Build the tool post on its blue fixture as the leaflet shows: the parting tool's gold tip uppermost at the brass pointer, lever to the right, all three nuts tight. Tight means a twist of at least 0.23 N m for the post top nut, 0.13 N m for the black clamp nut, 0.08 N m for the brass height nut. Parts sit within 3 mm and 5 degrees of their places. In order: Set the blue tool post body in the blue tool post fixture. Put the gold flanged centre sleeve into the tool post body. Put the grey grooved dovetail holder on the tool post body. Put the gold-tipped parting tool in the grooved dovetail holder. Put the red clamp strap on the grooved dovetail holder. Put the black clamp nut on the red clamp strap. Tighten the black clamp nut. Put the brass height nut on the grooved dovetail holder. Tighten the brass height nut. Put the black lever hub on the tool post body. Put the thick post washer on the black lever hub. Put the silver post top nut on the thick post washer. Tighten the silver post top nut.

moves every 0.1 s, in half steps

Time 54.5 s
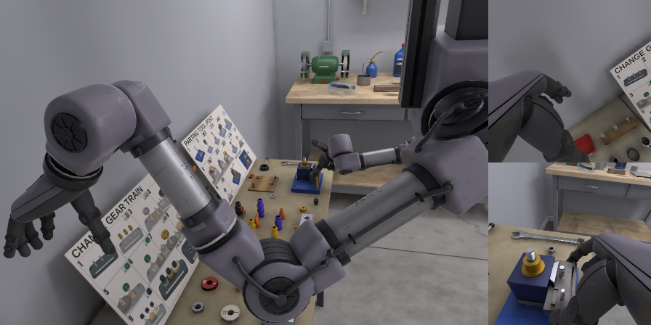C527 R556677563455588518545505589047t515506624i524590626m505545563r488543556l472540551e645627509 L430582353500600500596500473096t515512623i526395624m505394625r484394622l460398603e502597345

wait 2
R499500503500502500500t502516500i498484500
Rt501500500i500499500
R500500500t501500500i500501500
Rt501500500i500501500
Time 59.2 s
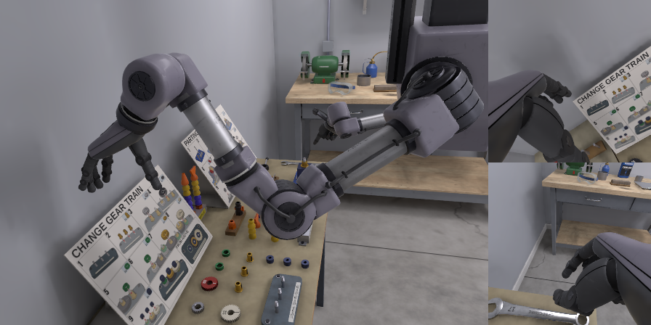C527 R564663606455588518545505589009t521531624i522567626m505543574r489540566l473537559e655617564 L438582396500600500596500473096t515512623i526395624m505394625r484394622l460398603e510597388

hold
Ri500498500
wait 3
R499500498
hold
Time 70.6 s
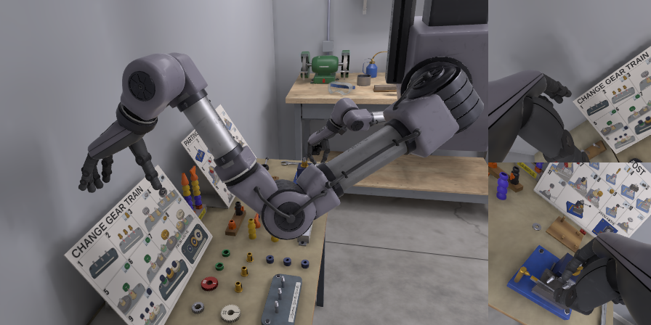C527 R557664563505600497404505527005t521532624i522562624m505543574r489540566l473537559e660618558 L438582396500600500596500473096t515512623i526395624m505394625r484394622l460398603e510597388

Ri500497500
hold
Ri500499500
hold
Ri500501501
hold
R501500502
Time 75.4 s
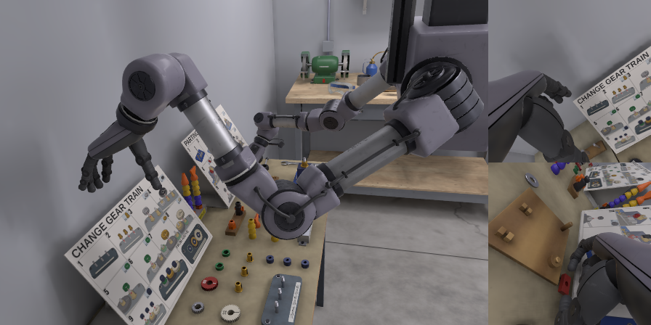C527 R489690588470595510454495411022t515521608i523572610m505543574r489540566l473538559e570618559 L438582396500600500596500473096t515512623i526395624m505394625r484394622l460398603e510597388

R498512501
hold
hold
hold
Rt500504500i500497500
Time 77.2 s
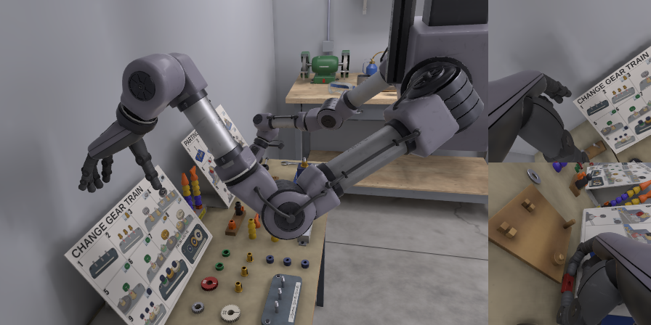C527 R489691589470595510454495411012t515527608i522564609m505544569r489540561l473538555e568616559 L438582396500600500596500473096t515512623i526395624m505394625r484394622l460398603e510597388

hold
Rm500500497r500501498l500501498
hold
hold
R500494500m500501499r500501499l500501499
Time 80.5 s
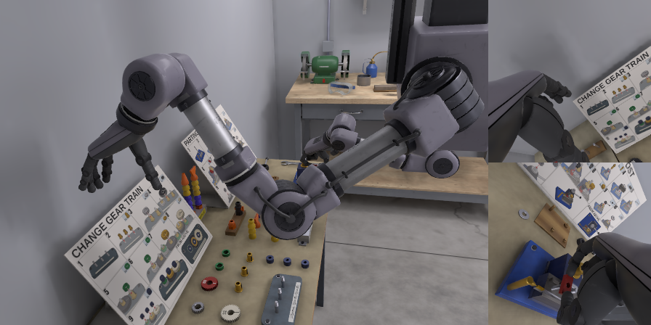C527 R553668560511596525411499545012t515527608i522563609m505545565r488542557l472539552e640640502 L438582396500600500596500473096t515512623i526395624m505394625r484394622l460398603e510597388

R496500505486502485500
R498500504486502485500
R501504502491502489500
R500508500
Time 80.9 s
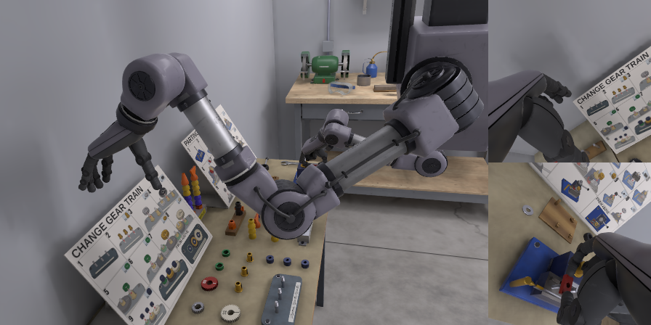C527 R553669560520596518411510545012t515527608i522563609m505545565r488542557l472539552e635642509 L438582396500600500596500473096t515512623i526395624m505394625r484394622l460398603e510597388

R501510497
R500510500
R500510500
R500510500
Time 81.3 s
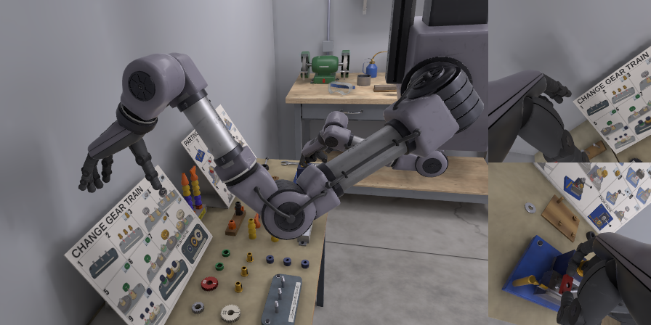C527 R553671560520596518411510545012t515527608i522563609m505545565r488542557l472539552e635642509 L438582396500600500596500473096t515512623i526395624m505394625r484394622l460398603e510597388

R500510500
R500510500
R500510500
R500510500
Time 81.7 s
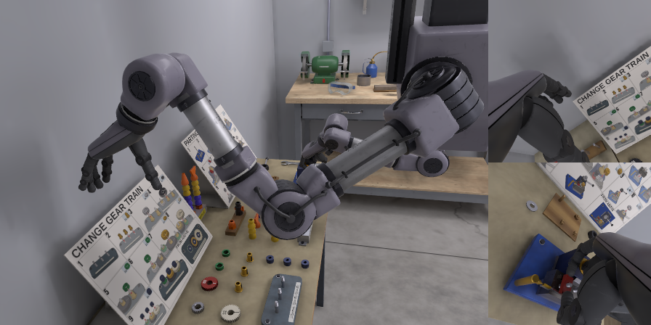C527 R553673560520596518411510545012t515526608i522563609m505545565r488542557l472539552e636642508 L438582396500600500596500473096t515512623i526395624m505394625r484394622l460398603e510597388

R500510500
R500500500
Ri500497500
hold
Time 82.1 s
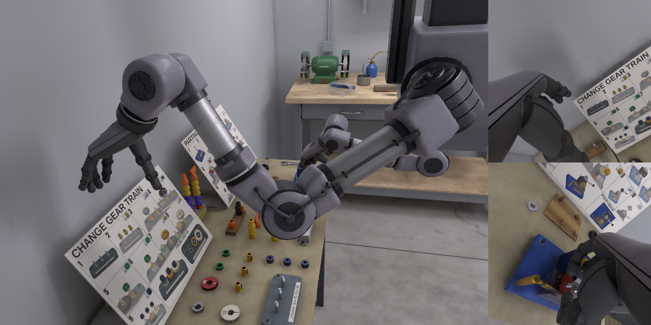C527 R553673560520596518411510545012t515526609i522563609m505545565r488542557l472539552e636642508 L438582396500600500596500473096t515512623i526395624m505394625r484394622l460398603e510597388

hold
hold
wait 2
Rt500502499i500499499
Rt500499500i500501500
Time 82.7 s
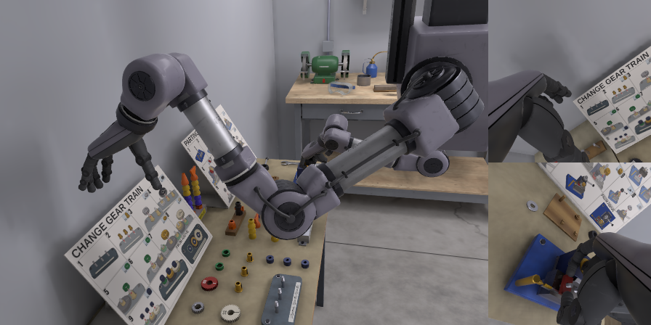C527 R553673560520596518411510545012t515526609i522563610m505545565r488542557l472539552e636642508 L438582396500600500596500473096t515512623i526395624m505394625r484394622l460398603e510597388

hold
Rt500498500i500501500
R501498502i500502500
R501492502t500497500i500504500
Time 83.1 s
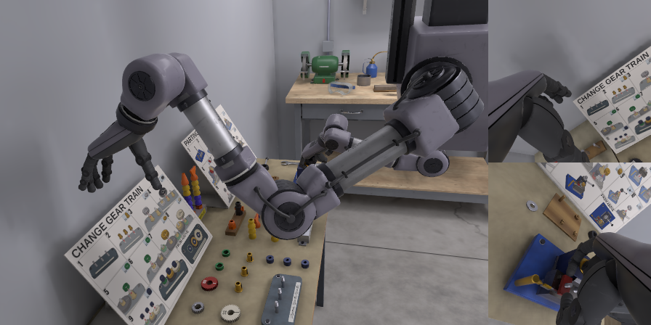C527 R553673560520596518411510545015t515524609i522564610m505545565r488542557l472539552e636642508 L438582396500600500596500473096t515512623i526395624m505394625r484394622l460398603e510597388

R500486500t500496500i500506500
R500476500t500498500i500506500
R500466500m500499504r500499503l500499503
R500456500t500501500i500501500m500500506r500499505l500499505
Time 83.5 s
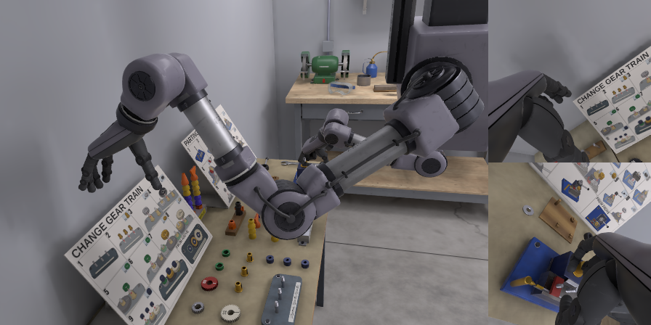C527 R553667560520596518411510545020t515522609i523570610m505544567r488541559l473539554e635642509 L438582396500600500596500473096t515512623i526395624m505394625r484394622l460398603e510597388

R500452500t501501500m500499507r500499506
R500456500i500499500m500500505r500499505l500499504
R500462500t500501500m500500503
R500478500t500501500m500500502r500500502
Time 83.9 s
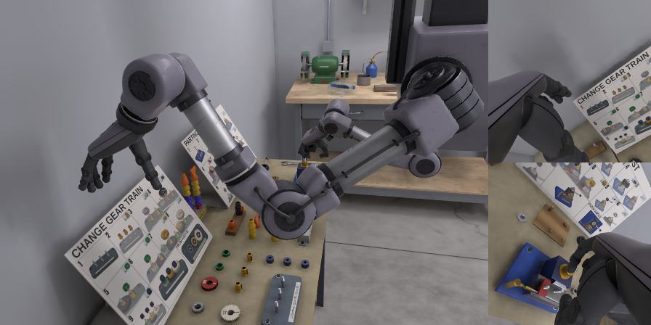C527 R553658560520596518411510545019t515523609i523570610m505544573r489540565l473538559e631643510 L438582396500600500596500473096t515512623i526395624m505394625r484394622l460398603e510597388

R498492501r500500501l500500501
hold
R500500500
R502502499
R509512499
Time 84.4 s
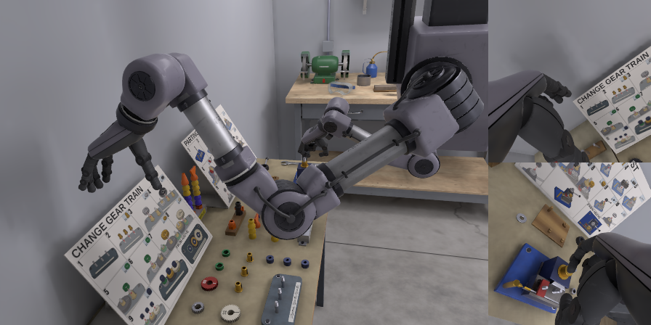C527 R553658560520596518411510545018t516523609i523569610m505543574r489540566l473538559e630643510 L438582396500600500596500473096t515512623i526395624m505394625r484394622l460398603e510597388

R516524500
R519538500
R517548501
R510544501
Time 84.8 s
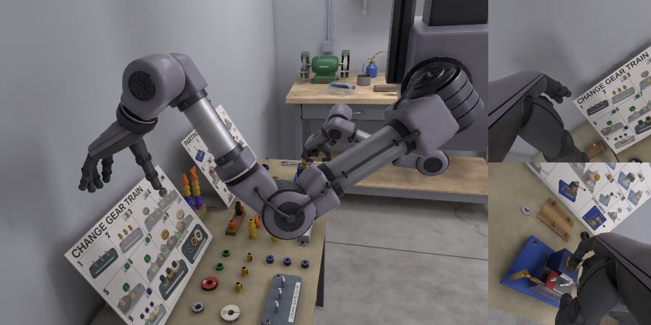C527 R557665560520596518411511545018t516523609i523569610m505543574r489540566l473538559e638642510 L438582396500600500596500473096t515512623i526395624m505394625r484394622l460398603e510597388

R504534500
R499522498
R500512500
R500506500
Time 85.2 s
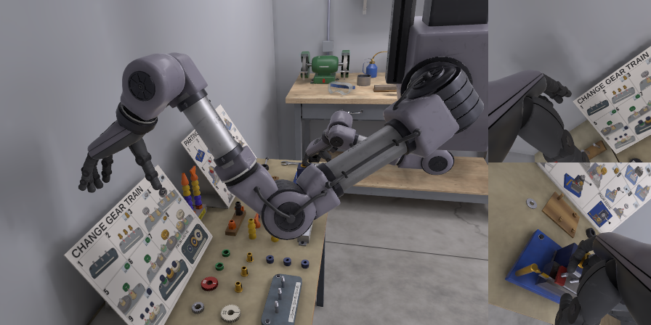C527 R557671560520596517411510545018t516523609i523569610m505543574r489540566l473538559e640641510 L438582396500600500596500473096t515512623i526395624m505394625r484394622l460398603e510597388

R500506500
R500506500
R500506500
hold
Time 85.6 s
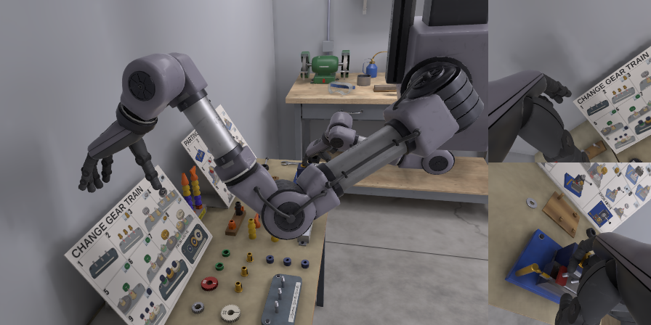C527 R557671560520596518411510545018t516523609i523569609m505543574r489540566l473538559e640641509 L438582396500600500596500473096t515512623i526395624m505394625r484394622l460398603e510597388

Ri500501501
hold
Ri500502501
hold
Ri500502502
R501504497
Ri500502502
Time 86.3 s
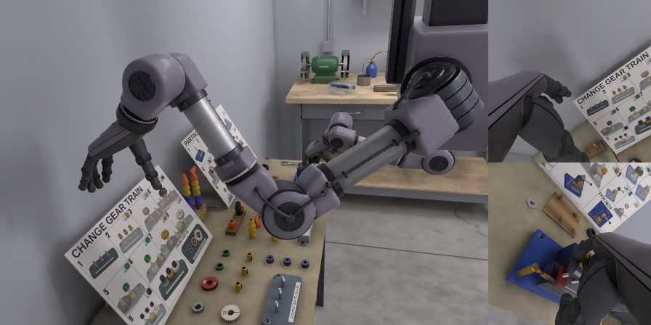C527 R557672560520596518411510545018t516523609i523570610m505543574r489540566l473538559e640641509 L438582396500600500596500473096t515512623i526395624m505394625r484394622l460398603e510597388

R500504496
R501502497
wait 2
Ri500501500
R502500499
R502494499
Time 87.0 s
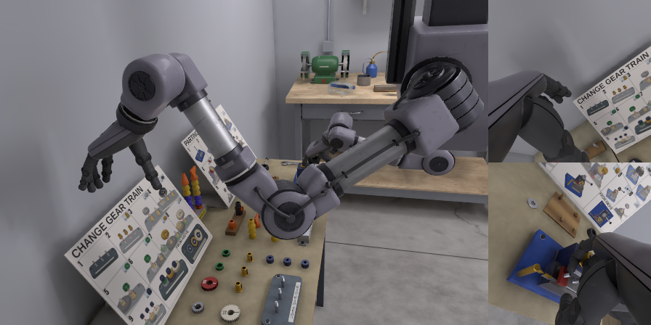C527 R557672560520596518411510545019t515523609i523570610m505543574r489540566l473538559e640641508 L438582396500600500596500473096t515512623i526395624m505394625r484394622l460398603e510597388

R500484500
R498474501i500499500
R498464501
R500456500
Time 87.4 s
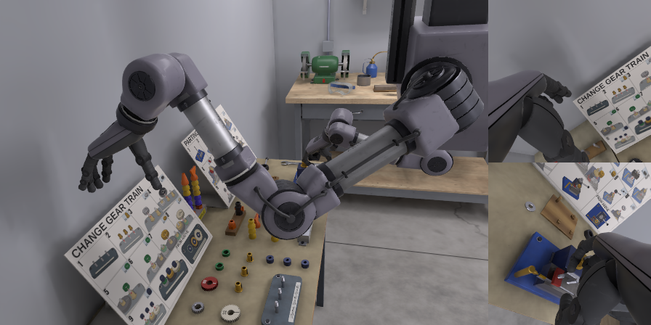C527 R557667560520596518411510545018t515523609i523570610m505543574r489540566l473538559e639641509 L438582396500600500596500473096t515512623i526395624m505394625r484394622l460398603e510597388

R500452500
R500456500
R500466500
R500482500
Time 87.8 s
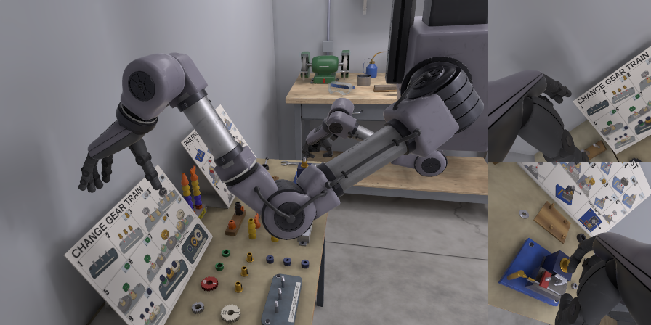C527 R557658559520596518411510545018t515523609i523570610m505543574r489540566l473538559e635642510 L438582396500600500596500473096t515512623i526395624m505394625r484394622l460398603e510597388

hold
hold
hold
B495504500
B484512500
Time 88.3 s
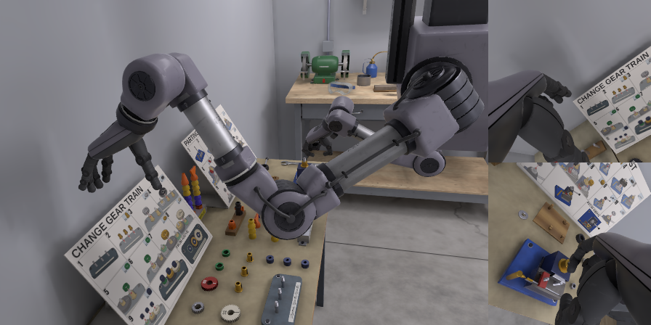C527 R557657559520596518411510545018t515523609i523570610m505543574r489540566l473538559e635642510 L438582396500600500596500473096t515512623i526395624m505394625r484394622l460398603e510597387

B471522500
B463528500
B461530500
B467525500
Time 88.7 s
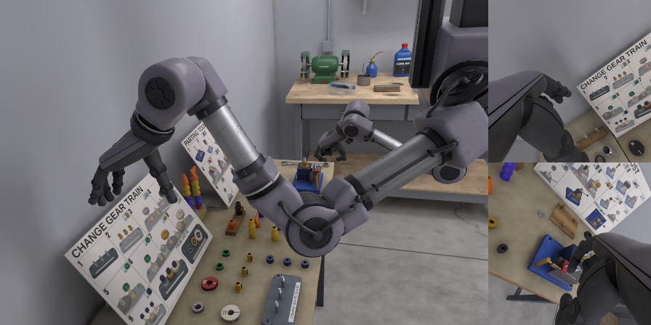C527 R568658545520596517411511545018t515523609i523570610m505543574r489540566l473538559e645642496 L449582381500600500596500473096t515512623i526395624m505394625r484394622l460398603e520597373

B478516500
hold
hold
hold
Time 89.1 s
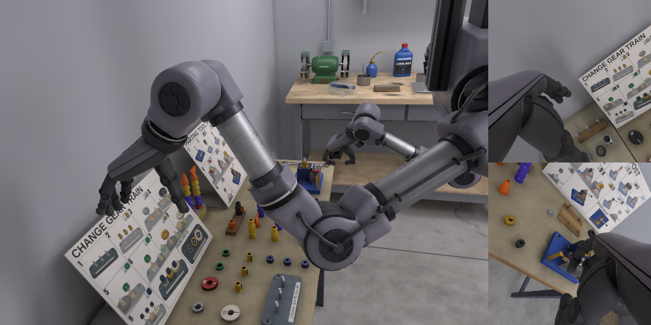C527 R572657540520596518411510545018t515523609i523570610m505543574r489540566l473538559e649642490 L453582376500600500596500473096t515512623i526395624m505394625r484394622l460398603e525597368

hold
hold
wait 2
Rt500499503i500503504
Rt500491510i501512512
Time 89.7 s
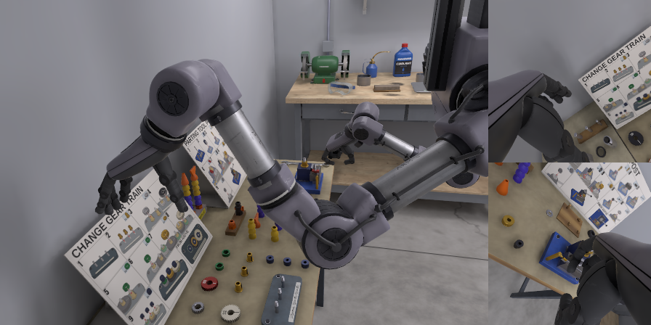C527 R572657540520596518411510545019t515523609i523570611m505543574r489540566l473538559e649642491 L453582376500600500596500473096t515512623i526395624m505394625r484394622l460398603e525597368

Rt499478515i502525515
Rt499469511i502528510
Rt500476504i502521502
hold
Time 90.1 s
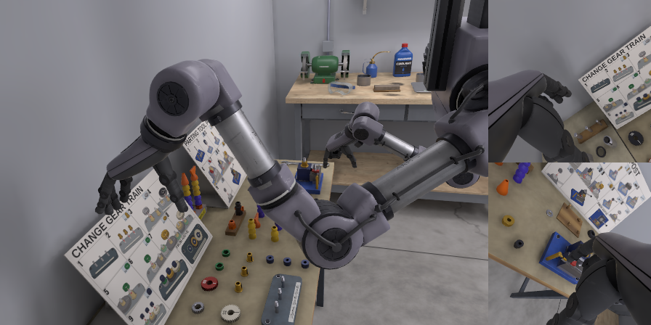C527 R572657540520596518411510545065t514493624i526602625m505543574r489540566l473538559e649642490 L453582376500600500596500473096t515512623i526395624m505394625r484394622l460398603e525597368

Rt500495499
hold
Rt500498500
Rt501505501i500499500
R496492498498492501500t500509501i499495501
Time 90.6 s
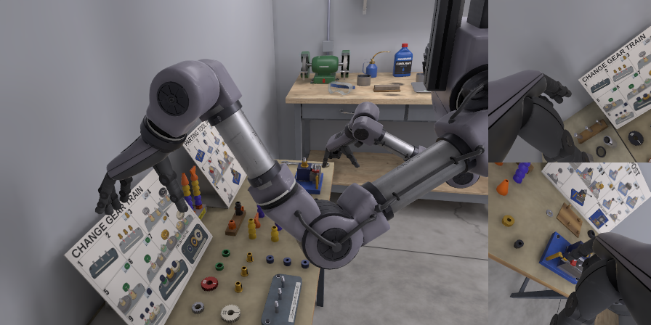C527 R572657540520596518411510545070t515488623i526604625m505543574r489540566l473538559e649642490 L453582376500600500596500473096t515512623i526395624m505394625r484394622l460398603e525597368

R492484495497480502500t500512501i499492501
R483484492496466505500t500512501i499491501
R476490487493454507500i499490500
R468498482490444506500i499490500
